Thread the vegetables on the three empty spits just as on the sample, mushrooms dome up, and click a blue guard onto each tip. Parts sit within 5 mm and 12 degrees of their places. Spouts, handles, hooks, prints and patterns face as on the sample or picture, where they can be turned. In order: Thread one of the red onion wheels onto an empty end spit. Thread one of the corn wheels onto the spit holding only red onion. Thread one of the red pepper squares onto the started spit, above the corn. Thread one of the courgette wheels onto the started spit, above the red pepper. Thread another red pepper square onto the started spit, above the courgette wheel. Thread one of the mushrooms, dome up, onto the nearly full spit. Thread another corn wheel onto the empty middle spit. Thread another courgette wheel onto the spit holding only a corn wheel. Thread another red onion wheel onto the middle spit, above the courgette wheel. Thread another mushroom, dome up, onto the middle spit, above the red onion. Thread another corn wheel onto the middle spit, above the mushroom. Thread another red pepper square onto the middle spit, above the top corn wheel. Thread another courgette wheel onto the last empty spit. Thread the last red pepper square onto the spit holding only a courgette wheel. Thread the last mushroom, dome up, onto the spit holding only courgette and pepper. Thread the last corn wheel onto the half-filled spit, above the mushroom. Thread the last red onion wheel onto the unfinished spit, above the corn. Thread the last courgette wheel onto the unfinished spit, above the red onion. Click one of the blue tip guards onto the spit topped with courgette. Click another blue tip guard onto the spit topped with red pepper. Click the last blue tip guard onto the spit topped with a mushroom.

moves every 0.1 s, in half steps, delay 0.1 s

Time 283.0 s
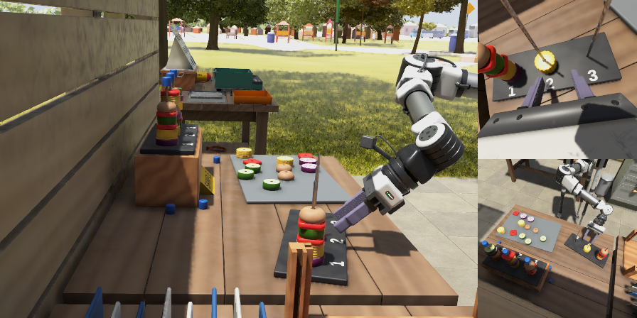C515 R555593473430571513518500598053e614528554

R509490588
R500490593
R493492590
R484492585
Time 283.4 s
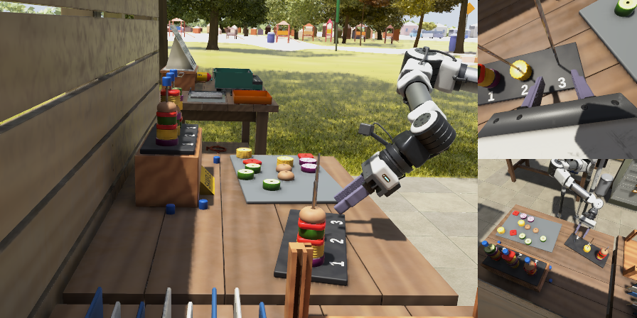C515 R556590492430571513518500598053e622525571

R477492584e541484557
R468492585
R461492586
R452492586
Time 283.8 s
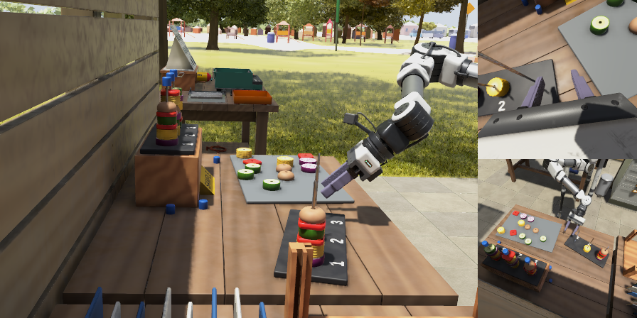C515 R551589510431571513518500598053e631523582

R444492584
R437492585e524498525
R432494583e516498517
R435500575
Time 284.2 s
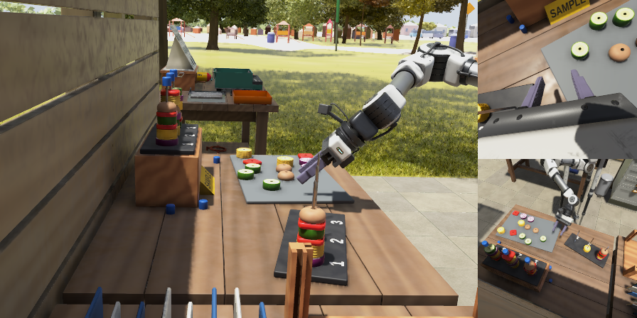C515 R538587528431571513518500598053e636523588

R440508565
R454520551
R468526535
R482524518
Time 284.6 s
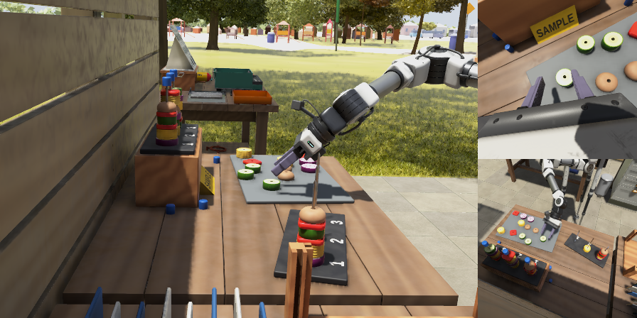C515 R527590541431571513518500598053e636527589

R495516506
R500508500
hold
hold
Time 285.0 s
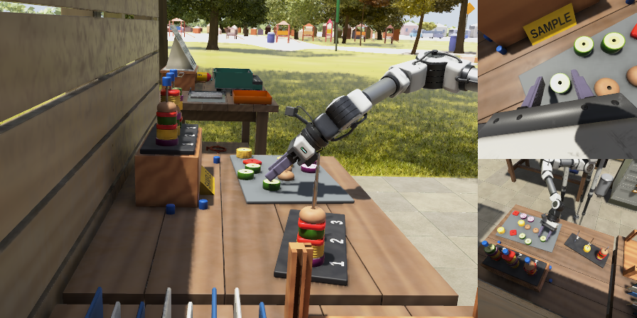C515 R525593542431571513518500598053e635528589

R500500500
hold
R502504501
R502508501
R501512503
R501512503
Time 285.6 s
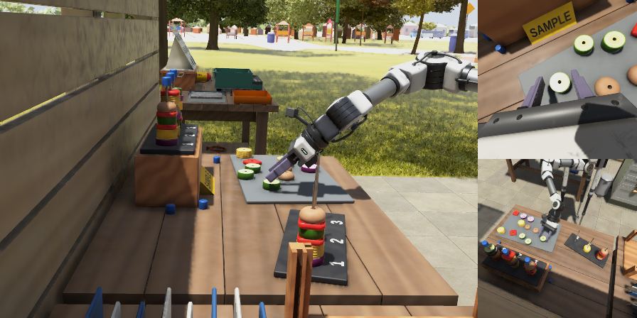C515 R525594542430571513518500598053e635529589

R502512501
R503512499
R500512500
R500512500
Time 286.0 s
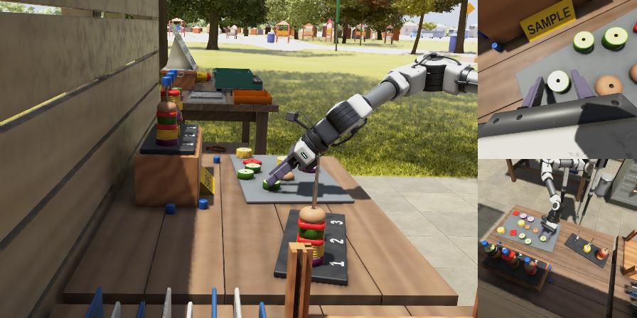C515 R526596542431571513518500598053e635531589

R500510500
R500510500
R500508500
hold
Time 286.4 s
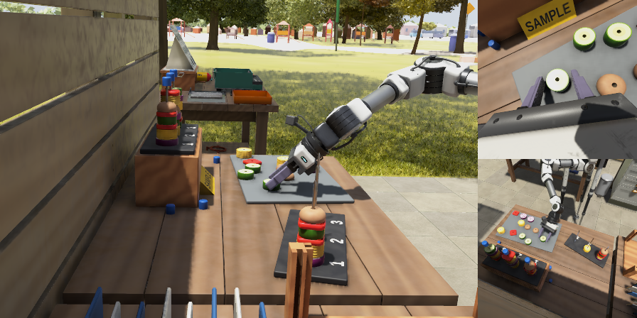C515 R526599543431571513518500598053e635532589

hold
R500500500500500500484
hold
hold
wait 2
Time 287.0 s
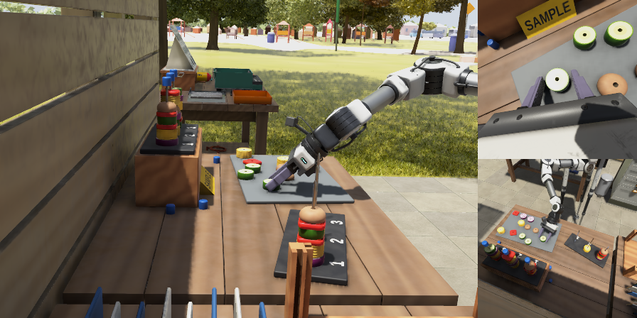C515 R526599542430571513518500598044e635532589

hold
hold
hold
R500488500500500500496
R500472500e503478499
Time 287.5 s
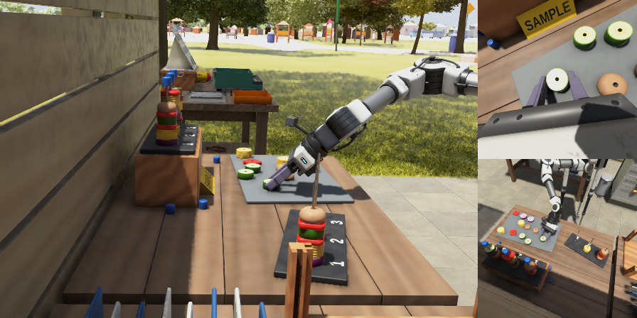C515 R526598542430571513518500598041e635532589

R501454498e504464497
R501440494
R502438486
R504442478
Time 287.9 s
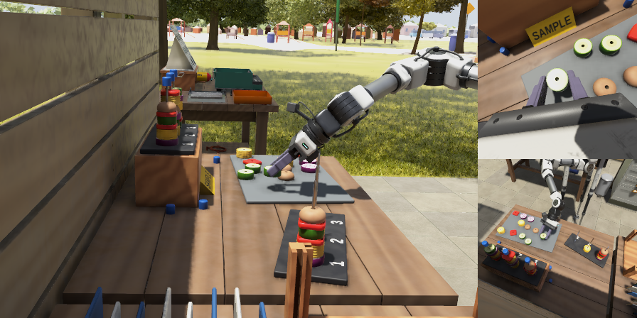C515 R526587541431571513518500598041e636524589

R504444469
R506448461
R509450453
R511454445
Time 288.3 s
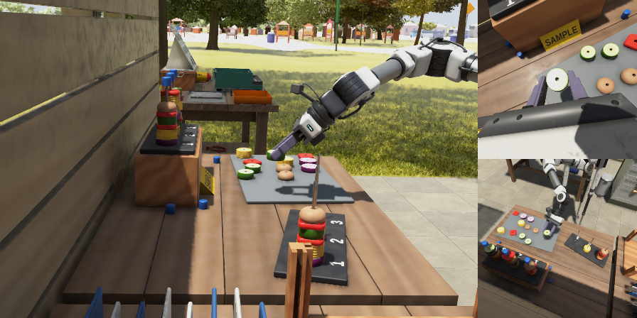C515 R527575533431571513518500598041e635518585

R511456434
R514458425
R515460417
R516464410e468498456
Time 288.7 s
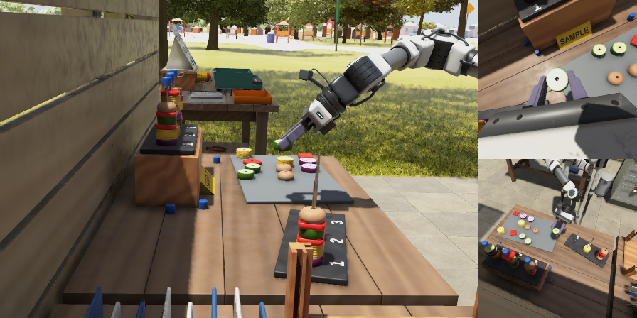C515 R530566517430571513518500598041e630513578

R519466400e462504449
R520468392
R521468382
R522470375
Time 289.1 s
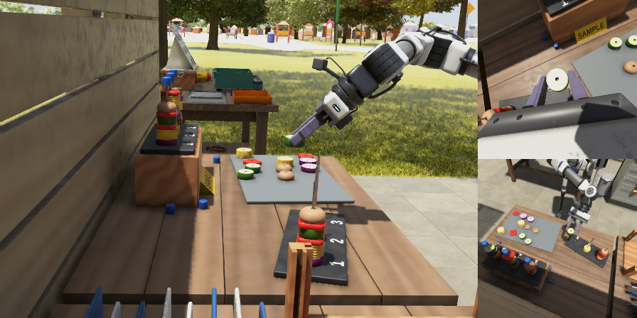C515 R535559495431571513518500598041e622512565

R523476378
R520484388
R516498410
R513508435
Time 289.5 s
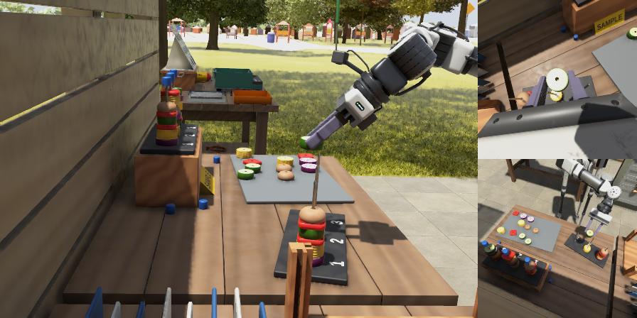C515 R539556471431571513518499598041e616511547

R507514466
R502516487
R499514497
R500510500
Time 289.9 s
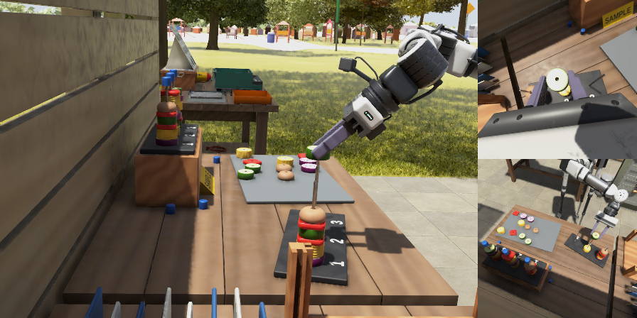C515 R540559466431571513518500598041e615513543

hold
R499502502
hold
hold
R502502501
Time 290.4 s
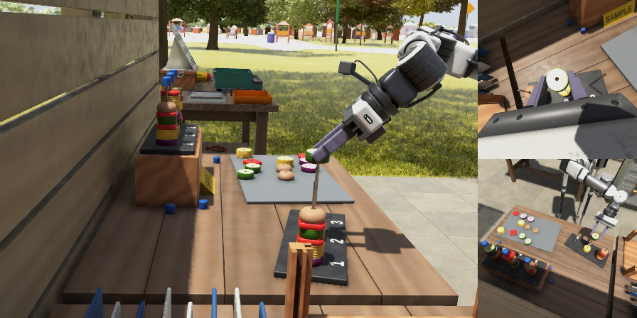C515 R540560466431571513518500598041e615513543

R504506502
R501512503
R499516502
R500524500
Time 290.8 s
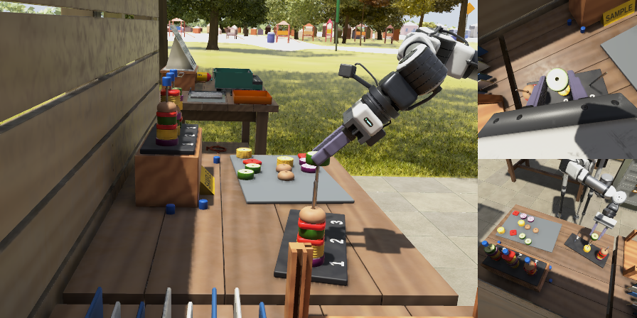C515 R540562467431571513518500598041e614514544

R501534498
R500554500
R500576500
R500588500
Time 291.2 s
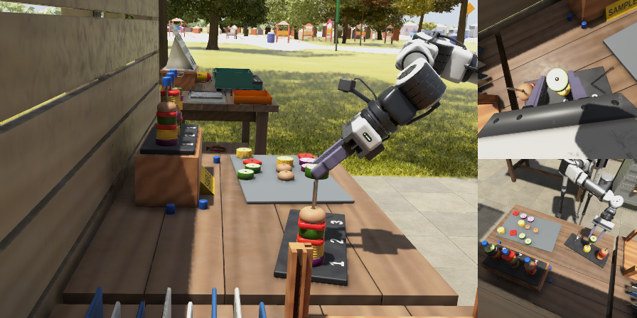C515 R540571467430570513518500598040e613518544

R500590500
R499588502
R499584502
R500566500
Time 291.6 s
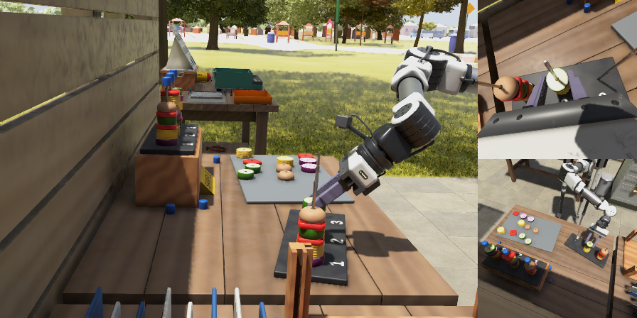C515 R540587467430570513518500598040e611527543

R500546500
R500524500
hold
hold
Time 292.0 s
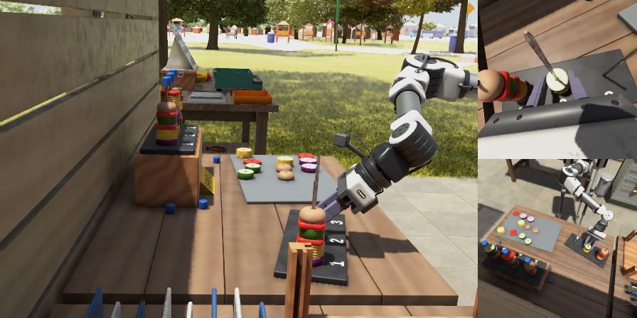C515 R540592467430570513518500598041e611529542

R500506500501500498513
R499502502
hold
R500500500
hold
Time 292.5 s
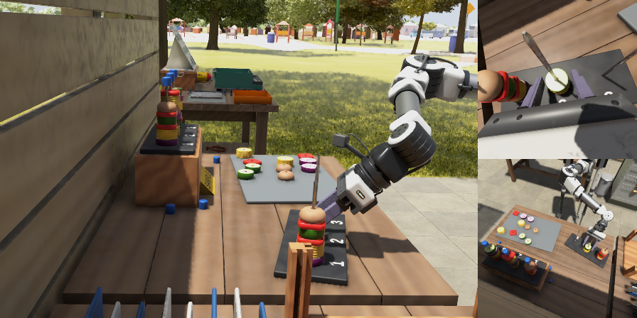C515 R540593467430571513518499598054e611529543

hold
hold
R512496499
R523492498e503486504
R535488497e504484506
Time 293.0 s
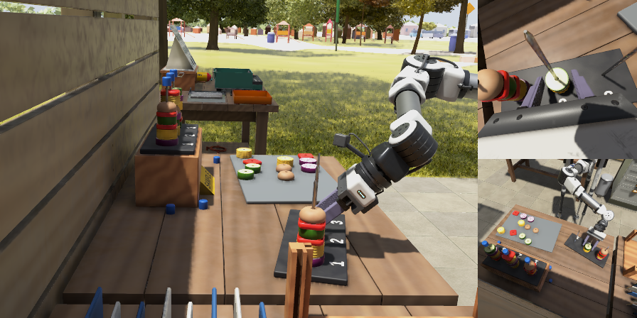C515 R542592467431571513518499598054e611528543

R543486498500500500508e505482509
R541486511
R535488528500502500500
R530490550500506500500
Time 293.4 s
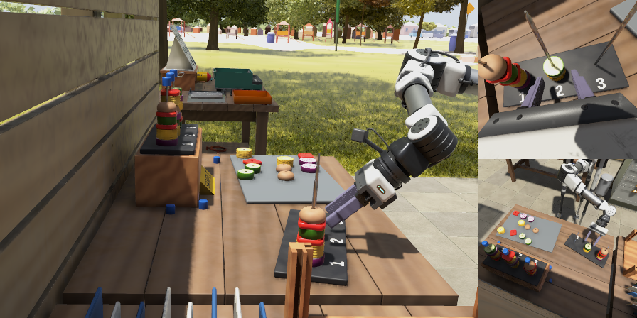C515 R550589468430571513518500598061e612525547

R524492565500506500500
R519494585500508500500
R513494602501512498500
R508496617501516498500
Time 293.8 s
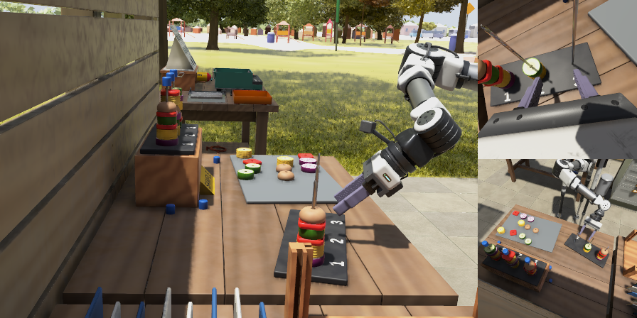C515 R555587483431570517523500597062e618522561

R504496626500518500500
R501498631500518500500e552486580
R501498633500518500500e559480577
R501500633500520500500
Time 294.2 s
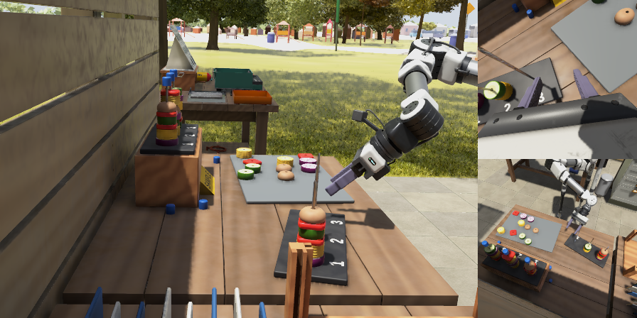C515 R556587510434571525535500594062e629519579

R499498632500522500500
R500498631501522498500
R501498631501520498500
R501498631500518500500
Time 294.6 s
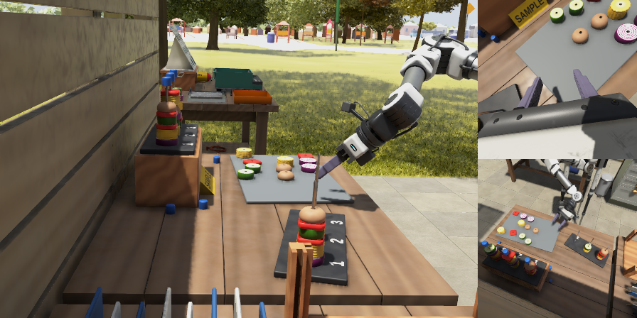C515 R556586539439571535549500587062e642518592

R500500631500518500500e561492545
R500502626500518500500e555496537
R499506617500514500500e551502533
R500512602502512501500e539506525
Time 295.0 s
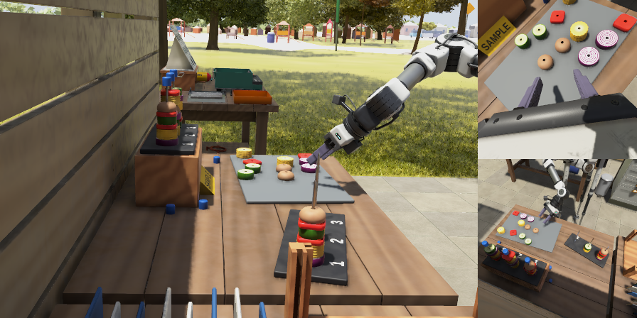C515 R556586566444571542560500580062e654517601

R501518587502508501500e531508519
R501524563500506500500
R501528545
R499524521
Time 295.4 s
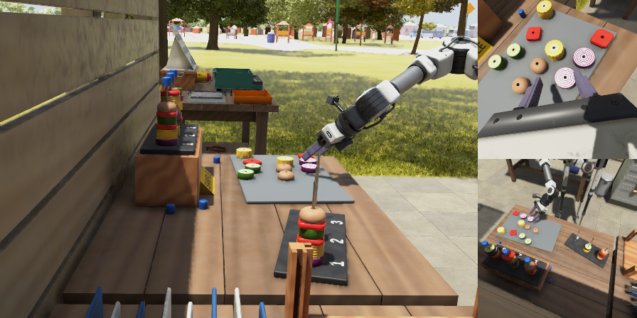C515 R556591583446571546565500576062e659520604

R498516508
R500508500
hold
R500500500
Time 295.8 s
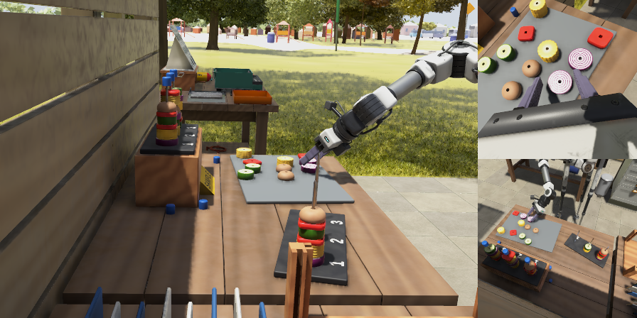C515 R556594585446571546564500576062e659521605

hold
R500500500
R502504501
R502510501
R499512502
